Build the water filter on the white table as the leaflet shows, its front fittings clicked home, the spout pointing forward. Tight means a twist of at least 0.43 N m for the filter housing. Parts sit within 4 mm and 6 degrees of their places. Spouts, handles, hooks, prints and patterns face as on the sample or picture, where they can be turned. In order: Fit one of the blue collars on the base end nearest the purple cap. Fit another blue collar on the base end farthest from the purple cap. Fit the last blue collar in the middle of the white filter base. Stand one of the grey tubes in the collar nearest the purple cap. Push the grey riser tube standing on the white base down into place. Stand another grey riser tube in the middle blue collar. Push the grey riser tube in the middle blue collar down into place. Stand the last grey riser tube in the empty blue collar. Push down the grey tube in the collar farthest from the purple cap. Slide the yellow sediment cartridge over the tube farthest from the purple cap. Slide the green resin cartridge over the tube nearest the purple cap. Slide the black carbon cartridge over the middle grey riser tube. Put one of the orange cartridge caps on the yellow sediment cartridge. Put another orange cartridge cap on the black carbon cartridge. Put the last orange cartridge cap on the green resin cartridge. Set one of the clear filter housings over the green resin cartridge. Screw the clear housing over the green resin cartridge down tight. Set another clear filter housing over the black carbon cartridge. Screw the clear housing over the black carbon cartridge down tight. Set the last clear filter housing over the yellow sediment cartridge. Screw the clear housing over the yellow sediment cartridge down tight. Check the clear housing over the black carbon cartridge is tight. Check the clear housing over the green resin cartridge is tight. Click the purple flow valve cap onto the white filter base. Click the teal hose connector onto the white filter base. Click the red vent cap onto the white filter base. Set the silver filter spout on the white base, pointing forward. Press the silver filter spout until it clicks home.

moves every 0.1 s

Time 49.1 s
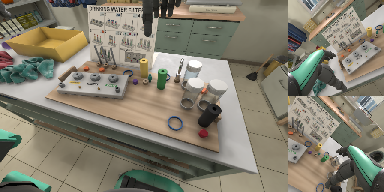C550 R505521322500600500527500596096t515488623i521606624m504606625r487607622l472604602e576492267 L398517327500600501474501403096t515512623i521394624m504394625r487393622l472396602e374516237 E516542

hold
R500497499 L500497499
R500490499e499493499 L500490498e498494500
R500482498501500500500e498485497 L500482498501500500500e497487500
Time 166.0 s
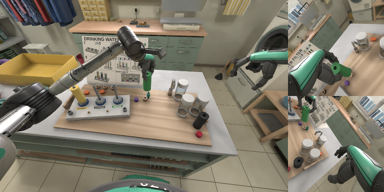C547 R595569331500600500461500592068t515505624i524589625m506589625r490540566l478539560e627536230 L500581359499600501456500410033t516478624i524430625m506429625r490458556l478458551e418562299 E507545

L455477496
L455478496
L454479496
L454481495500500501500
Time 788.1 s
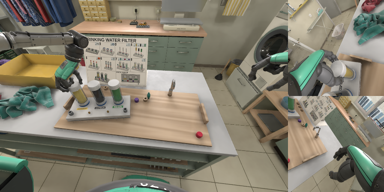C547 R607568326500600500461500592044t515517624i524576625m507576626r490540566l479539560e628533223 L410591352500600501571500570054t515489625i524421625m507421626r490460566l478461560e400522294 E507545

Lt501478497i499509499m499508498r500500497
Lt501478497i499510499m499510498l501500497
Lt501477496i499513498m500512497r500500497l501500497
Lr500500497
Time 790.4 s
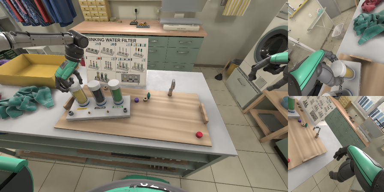C547 R607568326500600500461500592044t515517624i524576625m507576626r490540566l479539560e628533223 L410591352500600501571500570056t515489625i523418626m506419626r491459566l479461559e400522294 E507545

Lt500496500i500505500m500505500
Li500505500m500505500
Lt500501500i500500499m500501500
Lt500492500i500503500m500504499r500500499l500500499
Lt501483498i499507499m500508498r500500497l500500497
Lt501477496i499510499m500511497l501500497
Li499510499r499500497
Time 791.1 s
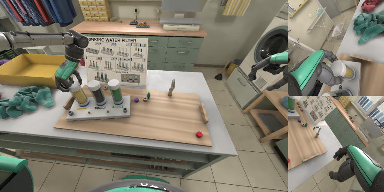C547 R607568326500600500461500592044t515517624i524576625m507576626r490540566l479539560e628533223 L410591352500600501571500570051t515487625i524421625m506421625r491459564l479461557e400522294 E507545

Lt501478496i499512499m500513497r499500497l501499498
Ll500500498
Li499512498r500500497l500500498
Lr500499497l500500498
Lt501483498i499509499m500509498r500500498
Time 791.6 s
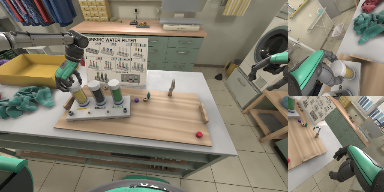C547 R607568326500600500461500592044t515517624i524576625m507576626r490540566l479539560e628533223 L410591352500600501571500570050t515487624i524422625m506422625r490459559l479460554e400522294 E507545

Lt500494500i500503500m500503500r500500501l500500501
Lt500501500i500499500m500499500
Lt500501500i500498500m500499500
Lt500501500i500498500m500498500
Lt500502500i500498500m500498500
Lt500505500i500494500m500494500r500500501l501500501
Lr500500502l500500502
Lt500502500r500501503
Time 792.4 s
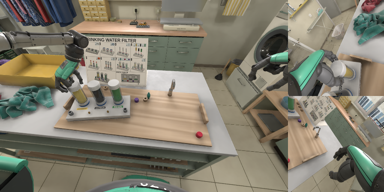C547 R607568326500600500461500592044t515517624i524576625m507576626r490540566l479539560e628533223 L410591352500600501571500570063t515493625i524415626m506415626r490460562l479460556e400522294 E507545

Lr500501503l500500502
Lr500500502
Lr500500502l500500502
Lt500498500i500503500m500503500l501501502
Lt500496500i500505500m500505500
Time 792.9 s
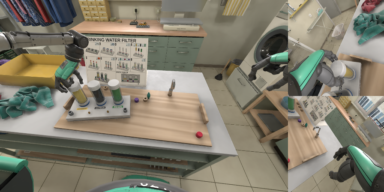C547 R607568326500600500461500592044t515517624i524576625m507576626r490540566l479539560e628533223 L410591352500600501571500570062t515492625i524415625m506415626r490460566l479461559e400522294 E507545

Lm500505500
Lt500496500i500505500m500505500
Lt500496500i500505500m500506500
Lt500496500i500505500m500506500
Lt500500499i499501500m500501500
Lt500491499i499504499m500504498r500499499l500499499
Lt501482498i499507499m500508498r500500497l500500497
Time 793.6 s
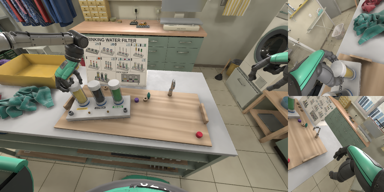C547 R607568326500600500461500592044t515517624i524576625m507576626r490540566l479539560e628533223 L410591352500600501571500570053t515489624i524421625m506421626r490460566l479461559e400522294 E507545

Lt501477497i499510499m500511497l501500497
Li499510499r500500497l501500497
Lt501478496i499512498m500513497r500500497l501499497
Lr500500497
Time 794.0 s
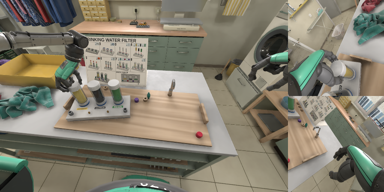C547 R607568326500600500461500592044t515517624i524576625m507576626r490540566l479539560e628533223 L410591352500600501571500570051t515487624i524421625m506421625r490460562l479461556e400522294 E507545

Lr500500497l500500498
Lm500512497r500499497l500500498
Lt501483498i499509499m500509498r500500498
Lt500494500i500503500m500503500r500500501l501500500
Lt500501500i500499500m500499500l500500501
Lt500501500i500499500m500499500
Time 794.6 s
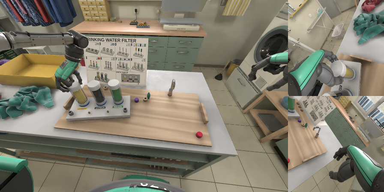C547 R607568326500600500461500592044t515517624i524576625m507576626r490540566l479539560e628533223 L410591352500600501571500570054t515489624i524420625m506420626r491460560l479460554e400522294 E507545

Lt500502500i500498500m500498500l500500501
Lt500502500i500498500m500498500
Lt500505500i500494500m500494500r500500501l501500501
Lt500503500r500500503l500500502
Li499496500r500499503l500501504
Lr499499503
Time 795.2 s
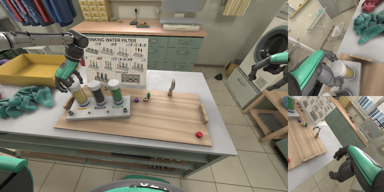C547 R607568326500600500461500592044t515517624i524576625m507576626r490540566l479539560e628533223 L410591352500600501571500570064t515493624i524414625m506414626r491460562l479461556e400522294 E507545

Lr500500502l500500502
Lr500500502l500500502
Lt500497500i500503500m500503500r500500502
Lt500495500i500505500m500505500
Lt500495500i500505500m500505500
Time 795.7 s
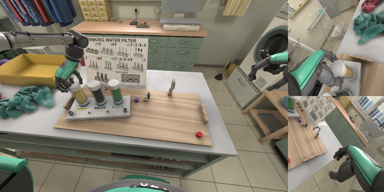C547 R607568326500600500461500592044t515517624i524576625m507576626r490540566l479539560e628533223 L410591352500600501571500570058t515490624i523417625m506417626r490460566l478461560e400522294 E507545

Lt500495500i500505500m500505500
Lt500496500i500505500m500505500
Lt500501500i500505500m500505500
Lt500496500i500502500m500502499
Lt501487498i500505499m500505498r500500498l501499498
Lt501478497i499508499m500508498r500500497
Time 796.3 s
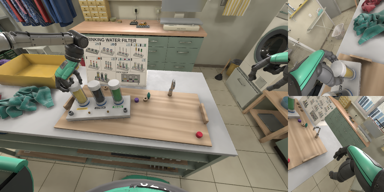C547 R607568326500600500461500592044t515517624i524576625m507576626r490540566l479539560e628533223 L410591352500600501571499570052t515487624i524421625m506421625r490460565l479461559e400522294 E507545

Lt501477497i499509499m500510498l501500497
Lt501477496i499512498m500512497r500500497l501500497
Lr500500497
Ll500500498
Lr500500497l500500498
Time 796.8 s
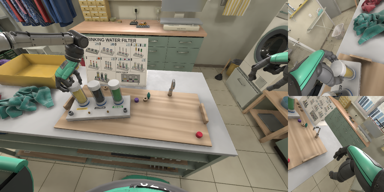C547 R607568326500600500461500592044t515517624i524576625m507576626r490540566l479539560e628533223 L410591352500600501571499570050t515486624i524421625m506421625r490460560l479461555e400522294 E507545

hold
Lt501483497i499509499m500509498
Lt500494500i500503500m500503500r500500501
Lt500501500i500499500m500499500l500500501
Lt500501500i500499500
Lt500501500i500498500m500498500
Lt500502500i500498500m500498500
Lt500505500i500494500m500494500r500500501l500500501
Lt500504500r500500502l500500502
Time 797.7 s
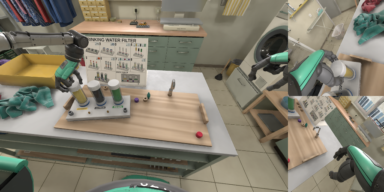C547 R607568326500600500461500592044t515517624i524576625m507576626r490540566l479539560e628533223 L410591352500600501571500570058t515491624i524417625m506417625r491460560l479460555e400522294 E507545

Ll500500503
Lr500500502
Li499500500r500500502
Ll500500502
Lt500497500i500503500m500503500r500500503
Lt500495500i500505500m500505500
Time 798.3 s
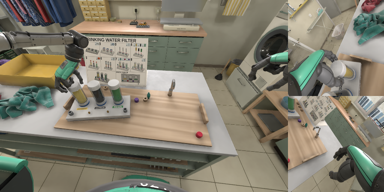C547 R607568326500600500461500592044t515517624i524576625m507576626r490540566l479539560e628533223 L410591352500600501571500570062t515492624i524415625m506415625r491460565l478461559e400522294 E507545

Lt500495500i500505500l501500501
Lt500495500i500505500m500505500
Lt500496500i500505500m501505500
Lt500501500i500505500m501505500
Lt500497500i500502500m500501500
Lt501488499i499505500m500505499r499500498l500500498
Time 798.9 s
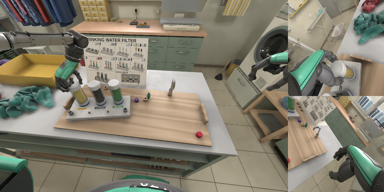C547 R607568326500600500461500592044t515517624i524576625m507576626r490540566l479539560e628533223 L410591352500600501571500570053t515489624i524421625m506421626r491460566l479461560e400522294 E507545

Lt501478497i499508499m500508498r500500497
Lt501477496i499510498m500510497l500500497
Lt501477496i499512498m500512497r500500497
Lr500500497l501500498
Ll501499498
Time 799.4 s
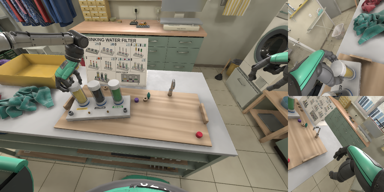C547 R607568326500600500461500592044t515517624i524576625m507576626r490540566l479539560e628533223 L410591352500600501571500570050t515486624i524421625m506421625r490460562l479461556e400522294 E507545

Lr500500497l501499498
hold
Lt501483498i499509499m500509498l500500499
Lt500494500i500503500m500503500r500500501
Lt500501500i500499500m500499500l500500501
Lt500501500i500499500m500499500
Lt500501500i500498500m500498500
Lt500502500i500498500m500498500
Lt500505500i500494500m500494500r500500501l500500501
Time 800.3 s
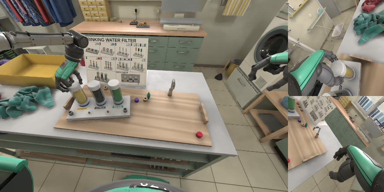C547 R607568326500600500461500592044t515517624i524576625m507576626r490540566l479539560e628533223 L410591352500600501571500570056t515489624i524419625m506419625r491460561l479460555e400522294 E507545

Lr500500502l500501502
Lt500502500r500499503l500501503
Lm500499500r499499503
Lr500500502l500500502
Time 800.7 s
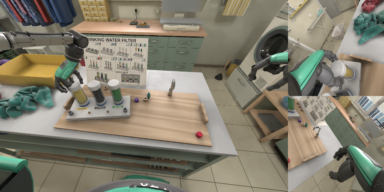C547 R607568326500600500461500592044t515517624i524576625m507576626r490540566l479539560e628533223 L410591352500600501571500570064t515493624i524414625m506414625r490459564l479461558e400522294 E507545

Lr500500502
Lt500497500i499503500m500503500l500500501
Lt500495500i499506500m500505500
Lm500505500
Lt500496500i500505500m500505500
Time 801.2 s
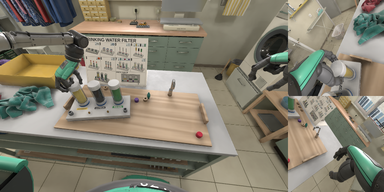C547 R607568326500600500461500592044t515517624i524576625m507576626r490540566l479539560e628533223 L410591352500600501571500570055t515489624i523419625m506419626r490459565l478461559e400522294 E507545

Lt500496500i500505500m500505500
Lt500501500i500501500m500505500
Lt500496500i500502500m500502499
Lt501487499i500505500m500505499r500500498l501500498
Lt501478497i499509499m500508498r500500497
Lt501478497i499510499m500510498l501500497
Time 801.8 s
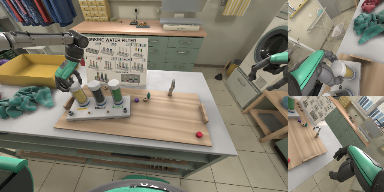C547 R607568326500600500461500592044t515517624i524576625m507576626r490540566l479539560e628533223 L410591352500600501571500570051t515487624i524421625m506421625r491460563l479461558e400522294 E507545

Lt501477496i499512498m500512497r500500497
Lr500500497l500500498
Li499512498l500500498
Lr499500497l500500498
hold
Lt501483497i499509499m500509498r500500498l500500499
Lt500494500i500503500m500503500r500500501
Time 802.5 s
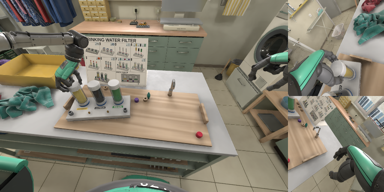C547 R607568326500600500461500592044t515517624i524576625m507576626r490540566l479539560e628533223 L410591352500600501571500570052t515488624i524421625m506421625r490460559l479460554e400522294 E507545

Lt500501500i500499500m500499500l500500501
Lt500501500i500499500
Lt500501500i500498500m500498500r500500501
Lt500502500i500498500m500498500
Lt500505500i500494500m500494500r500500501l501500501
Lr500500502l500500502
Lt500502500l500500503
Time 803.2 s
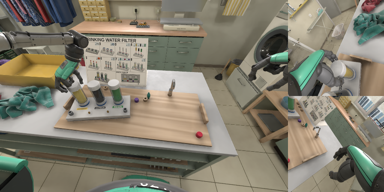C547 R607568326500600500461500592044t515517624i524576625m507576626r490540566l479539560e628533223 L410591352500600501571500570064t515493625i524414625m506414625r490460562l478461556e400522294 E507545

Lm500499500r500500502
Lr500500502
Lr500500502l501500502
Lt500497500i499503500m500503500r500500503
Lt500495500i499505500m500505500
Li500505500m500505500
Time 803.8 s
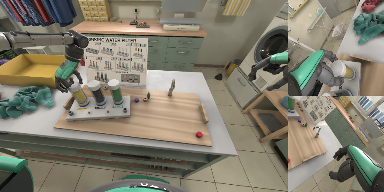C547 R607568326500600500461500592044t515517624i524576625m507576626r490540566l479539560e628533223 L410591352500600501571500570058t515490625i523417625m506417625r490460566l479461559e400522294 E507545

Lt500496500i500505500m500505500
Lt500496500i500505500m500505500
Lt500501500i500505500m500505500
Lt500496500i500502500m500502500
Lt501487499i499505500m500505499r500499498l500500498
Lt501478497i499508499m500508498r500500497
